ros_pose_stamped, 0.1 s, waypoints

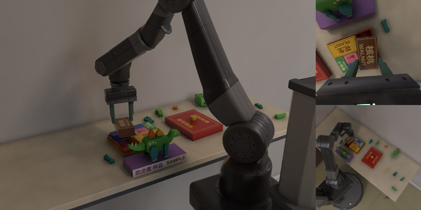R 503 225 959, 0 0 -100, 11 99 0, 57. Base. Camera -535 548 1457, 84 -38 -38, -42 -91 -2
pose: {position: {x: 0.5027, y: 0.2248, z: 0.9588}, orientation: {x: -0.056, y: -0.998, z: -0.001, w: 0.001}}
gripper: {position: 0.0571}
base: {forward: 0.0000, left: 0.0000, turn_left: 0.000}

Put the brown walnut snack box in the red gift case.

pose: {position: {x: 0.4845, y: 0.2308, z: 0.9381}, orientation: {x: 0.058, y: -0.998, z: 0.000, w: 0.000}}
gripper: {position: 0.0521}
base: {forward: -0.0002, left: 0.0000, turn_left: 0.000}
